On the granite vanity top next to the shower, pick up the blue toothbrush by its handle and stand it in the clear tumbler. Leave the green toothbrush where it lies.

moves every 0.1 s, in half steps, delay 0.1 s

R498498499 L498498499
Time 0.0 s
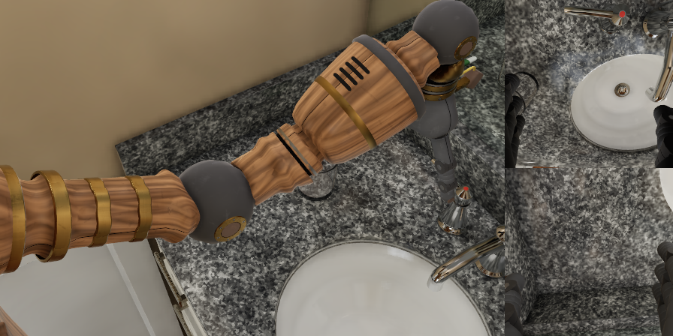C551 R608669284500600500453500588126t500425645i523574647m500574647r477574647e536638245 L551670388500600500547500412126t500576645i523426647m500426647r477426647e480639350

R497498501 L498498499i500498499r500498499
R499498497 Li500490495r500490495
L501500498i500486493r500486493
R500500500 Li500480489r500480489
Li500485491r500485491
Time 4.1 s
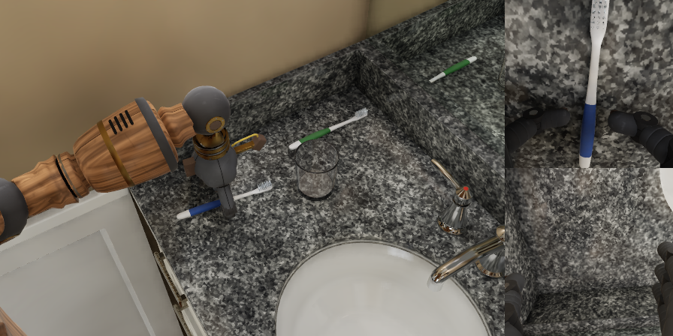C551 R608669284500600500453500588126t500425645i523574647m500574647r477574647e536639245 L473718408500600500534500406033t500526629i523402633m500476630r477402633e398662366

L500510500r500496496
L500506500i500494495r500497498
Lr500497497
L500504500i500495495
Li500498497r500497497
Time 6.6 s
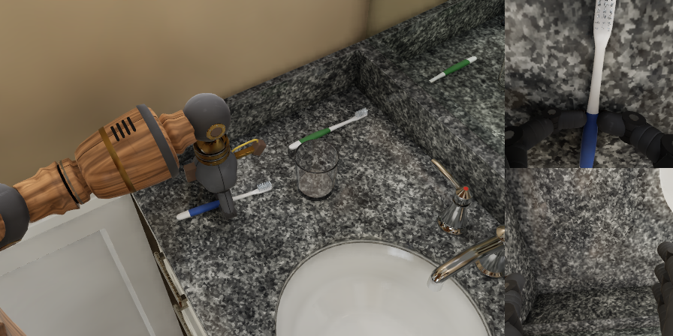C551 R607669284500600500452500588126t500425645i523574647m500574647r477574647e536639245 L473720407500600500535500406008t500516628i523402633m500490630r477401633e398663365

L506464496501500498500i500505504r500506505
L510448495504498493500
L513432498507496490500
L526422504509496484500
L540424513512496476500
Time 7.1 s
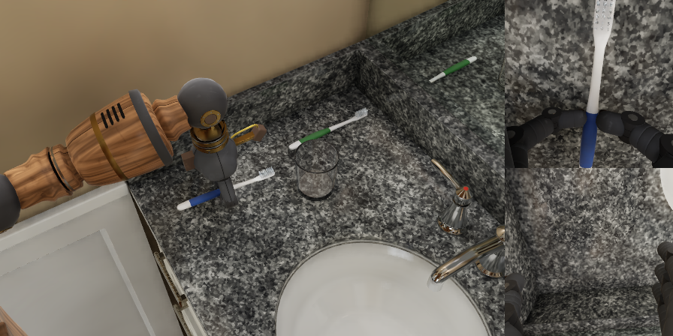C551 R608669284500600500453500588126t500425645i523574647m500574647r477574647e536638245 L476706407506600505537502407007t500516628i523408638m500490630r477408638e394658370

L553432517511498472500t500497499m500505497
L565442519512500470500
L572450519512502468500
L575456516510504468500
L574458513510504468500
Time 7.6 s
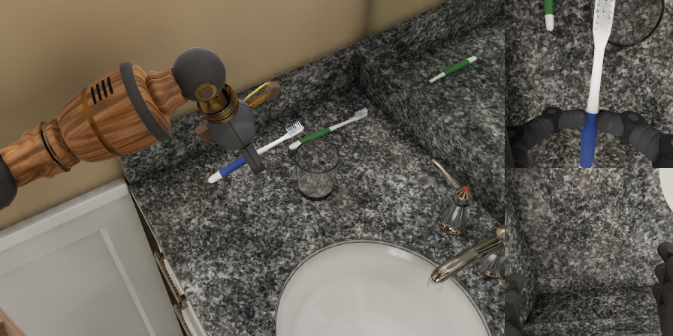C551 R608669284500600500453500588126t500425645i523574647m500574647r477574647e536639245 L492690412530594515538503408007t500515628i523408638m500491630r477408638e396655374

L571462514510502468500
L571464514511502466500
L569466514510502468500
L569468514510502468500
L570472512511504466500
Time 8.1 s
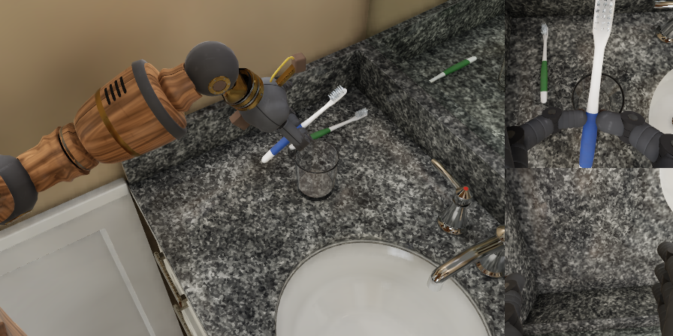C551 R608669284500600500453500588126t500425645i523574647m500574647r477574647e536639245 L515678417560577523536500407007t500515628i523408638m500491630r477408638e405659371

R499498497 L560478509512502470500
L546484508510500476500
R499500504 L531492508505500483500
R499500504 L521494507504500489500
L511496504502500492500
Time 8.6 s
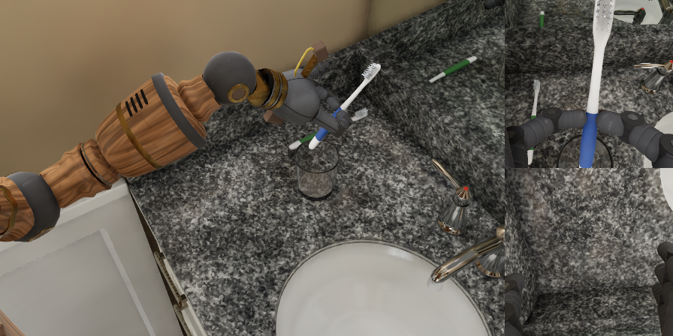C551 R607669284500600500453500588126t500425645i523574647m500574647r477574647e536638245 L529673419576559528534500406007t500515628i523408638m500491630r477408638e411662367

hold
hold
hold
L503498497
R501500498
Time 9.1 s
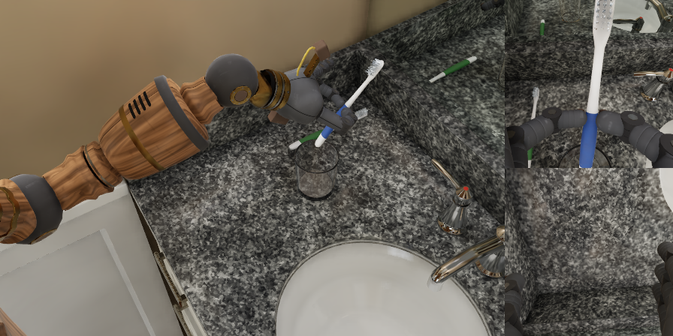C551 R607669284500600500452500588126t500425645i523574647m500574647r477574647e536639245 L530673420577557528534500406007t500515628i523408638m500491630r477408638e411663367

L498504499
L492520498501500496500
L483536493503500490500
L480548491504500489500
L483554493504500487500
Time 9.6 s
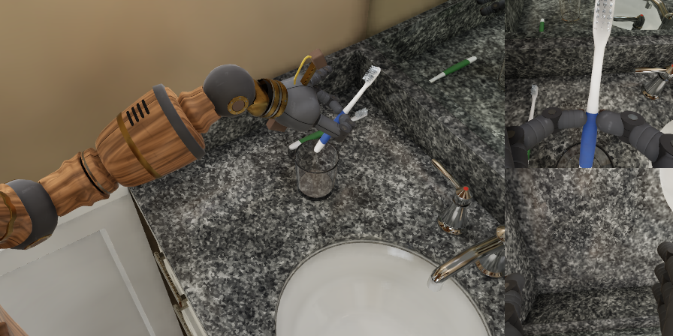C551 R608669284500600500452500588126t500425645i523574647m500574647r477574647e536639246 L528678419579554529534500406007t500515628i523408638m500491630r477408638e407664365

L488560492504500487500
L488558492504500489500
L487546494503500490500
L489532496502500492500
L490520499
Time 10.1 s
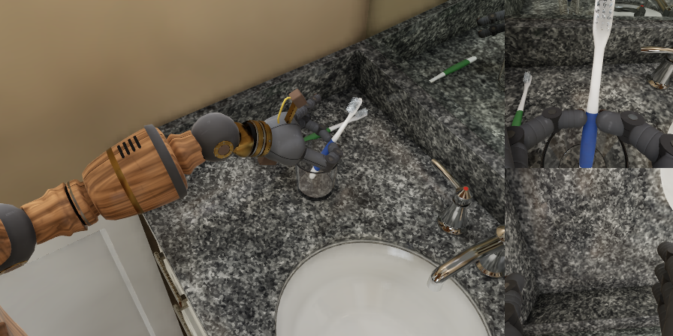C551 R608669284500600500453500588126t500425645i523574647m500574647r477574647e536639245 L525693417585544531534500406007t500515628i523408638m500491630r477408638e400668357

R497498501 L494510500501500496500
L496506501
hold
hold
hold
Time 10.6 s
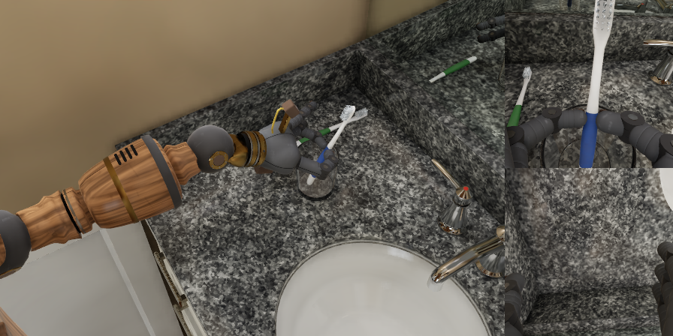C551 R608669284500600500453500588126t500425645i523574647m500574647r477574647e536639245 L524696417586542531534500406007t500515628i523408638m500491630r477408638e399668357

L500498500
hold
L499498497
hold
L498498499
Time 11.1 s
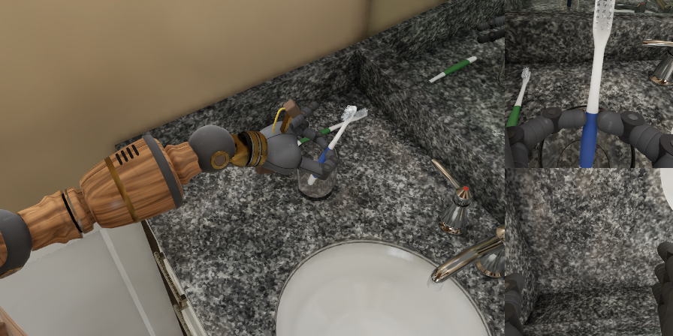C551 R607669283500600500453500588126t500425645i523574647m500574647r477574647e536639245 L524695417586542531534500406007t500515628i523408638m500491630r477408638e399668357

R501500503
hold
Lm500505498
L498498499t500499500m500502499
L496498499t500501500m500499500
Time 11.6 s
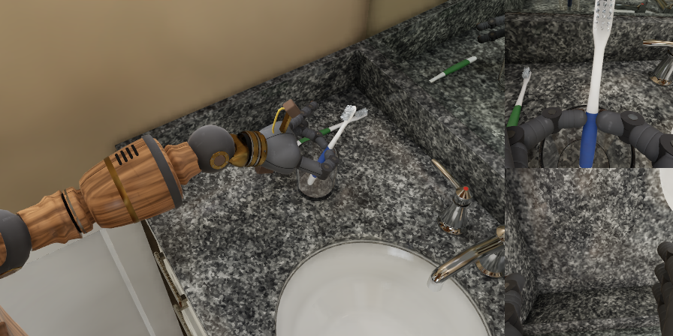C551 R608669284500600500452500588126t500425645i523574647m500574647r477574647e536638245 L524696417585542531534500406007t500515628i523408638m500491630r477408638e399668357

R498500499 L497500497t500502500m500498500
L495498496t500503500m500497500
L495496496t500504500m500496500
L495494496t500509501i500496497m500489500r500496497
L490488493499500504500t500516502i500494495m500482500r500494495
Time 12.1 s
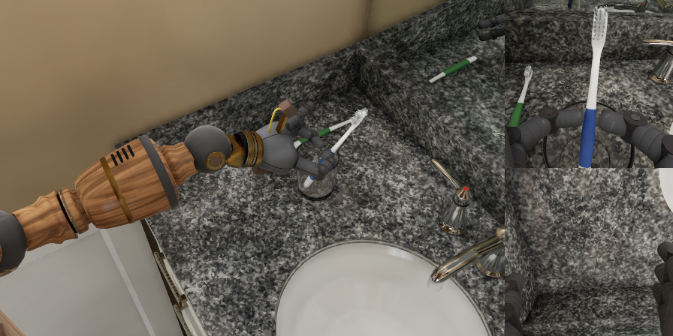C551 R607669284500600500453500588126t500425645i523574647m500574647r477574647e536639245 L522695416586542531534500406015t500519629i523408638m500487631r477408638e397668357

L480478485498500506500t500518507i500492493m500476510r500492493
R498498499 L469466471497500510500t500526515i500493494m500474516r500493494
L460456454496500511500t500522514i500493494m500481513r500492493
L459454437496500513500t500516509m500486507r500494495
R497498501 L466456422496500513500r500495495
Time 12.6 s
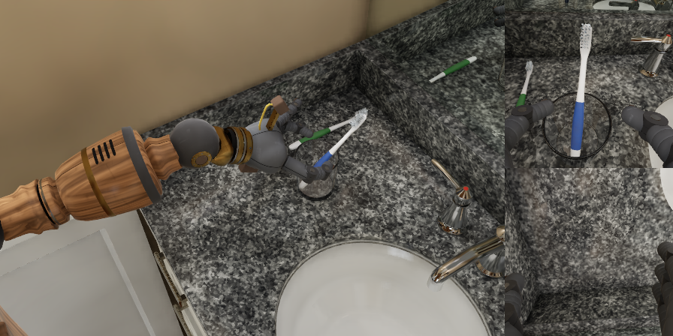C551 R608669284500600500453500588126t500425645i523574647m500574647r477574647e536639245 L515687408582549530534500406076t500548643i523401632m500454645r477402633e386663360

L476462419496500511500
L483470423496502511500i500498498r500496496
L488478433495502509500r500496496
R500500500 L493484449r500496496
L496490472499500502500
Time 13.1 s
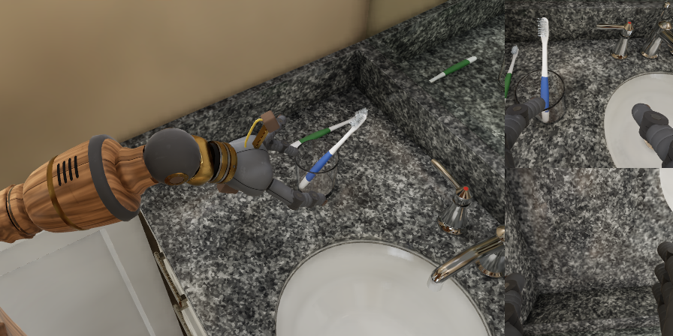C551 R608669284500600500453500588126t500425645i523574647m500574647r477574647e536639245 L509679388577558528534500406086t500553645i523399631m500449647r477401633e383665354

L497496489i500497497
hold
Lr500496496
hold
hold
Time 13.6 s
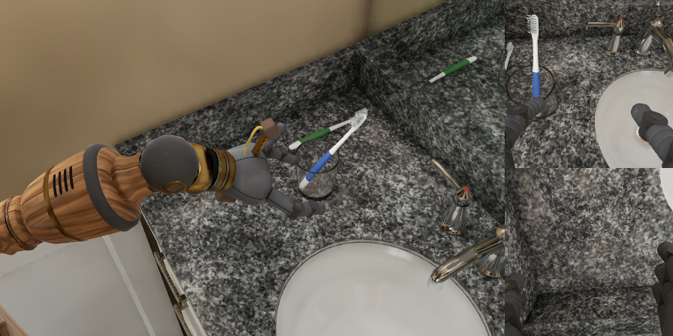C551 R608670284500600500453500588126t500425645i523574647m500574647r477574647e536639245 L509678385576559528534500406086t500552645i523399631m500449647r477402633e383665353

R499498497
R501498503 L497498503r500494494
hold
Lr500496496
R498500499 Lr500496496
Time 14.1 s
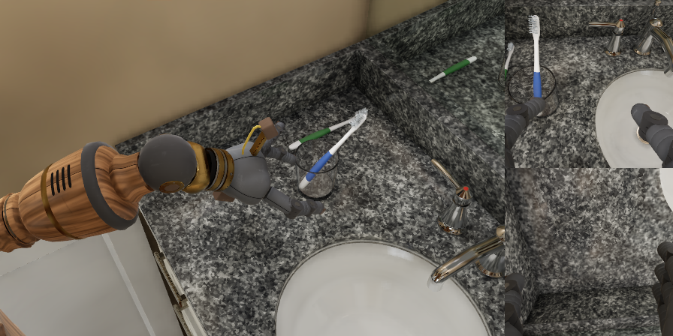C551 R608669284500600500453500588126t500425645i523574647m500574647r477574647e536638245 L509678386576559528534500406086t500552645i523399631m500449647r477401632e382665354

hold
Lr500496496
hold
R501500498
hold
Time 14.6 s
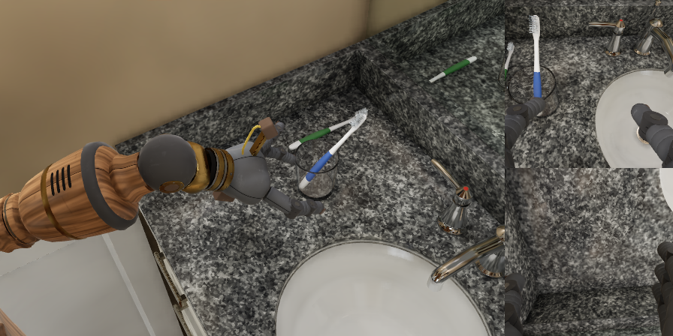C551 R608669284500600500453500588126t500425645i523574647m500574647r477574647e536638245 L508678385576559528534500406086t500552645i523399631m500449647r477402633e382665354

Lr500496496
hold
hold
hold
Lr500496496
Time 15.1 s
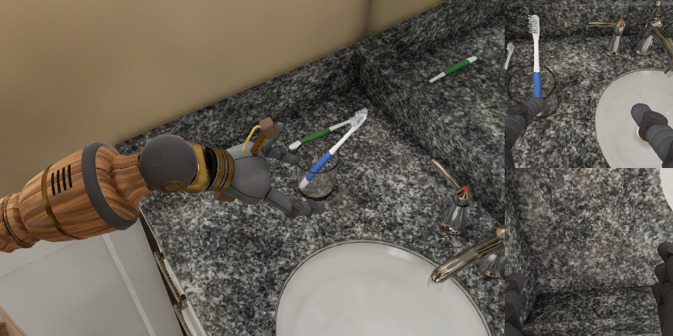C551 R608669284500600500452500588126t500425645i523574647m500574647r477574647e536638246 L508678385576559528534500406086t500552645i523399631m500449647r477402633e382665354

R498498499 L498500499
R501498498 L503500499
R501500498
R501500498 Lr500496496
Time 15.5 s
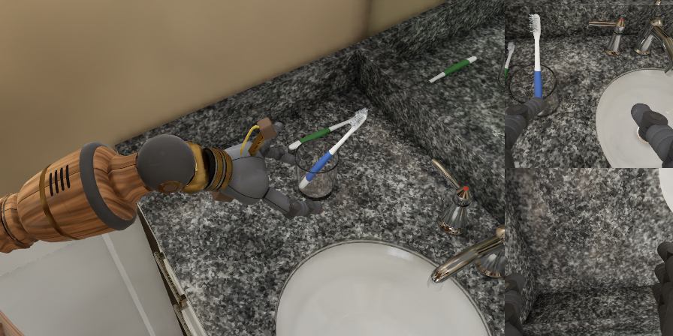C551 R608669284500600500453500588126t500425645i523574647m500574647r477574647e536639245 L508678385576559528534500406086t500552645i523399631m500449647r477402634e383665353

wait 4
Lr500496496
hold
hold
hold
Lr500496497
hold
L496498499
L497500501r500496496
L499500504
L499500502r500496497
Lr500498498
Lr500496496
Lr500498498
done
